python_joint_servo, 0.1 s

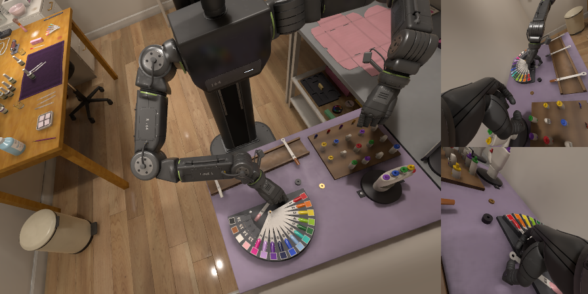R joints 53 33 -83 108 28 -55 54, 470 -5 5, 0 10 -100, 85 52 5, 13, tips 14 21 90, 14 58 92, 6 37 62, -8 34 56, -18 33 50. L joints 111 87 -109 123 105 -56 -21, 417 283 210, 0 0 -100, -59 80 0, 7, tips 14 -25 91, 15 -53 92, 6 -36 63, -8 -34 55, -18 -33 50. Torso joints 694. Base. Camera 684 -107 809, -51 -2 -86, 30 93 -20
right.servo_j([0.920, 0.582, -1.451, 1.883, 0.496, -0.963, 0.937])
right.gripper.move(0.013)
right.move_thumb(0.014, 0.021, 0.090)
right.move_index(0.014, 0.058, 0.092)
right.move_middle(0.006, 0.037, 0.062)
right.move_ring(-0.008, 0.034, 0.056)
right.move_little(-0.018, 0.033, 0.050)
left.servo_j([1.945, 1.520, -1.909, 2.152, 1.825, -0.974, -0.374])
left.gripper.move(0.007)
left.move_thumb(0.014, -0.025, 0.091)
left.move_index(0.015, -0.053, 0.092)
left.move_middle(0.006, -0.036, 0.063)
left.move_ring(-0.008, -0.034, 0.055)
left.move_little(-0.018, -0.033, 0.050)
torso.move(0.694)
base.move(0.000, 0.000, 0.000)

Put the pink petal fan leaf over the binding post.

right.gripper.move(0.006)
right.move_thumb(0.014, 0.026, 0.090)
right.move_index(0.015, 0.053, 0.092)
right.move_little(-0.017, 0.033, 0.050)
left.gripper.move(0.006)
left.move_index(0.014, -0.053, 0.092)
left.move_middle(0.006, -0.036, 0.062)
left.move_little(-0.018, -0.033, 0.049)
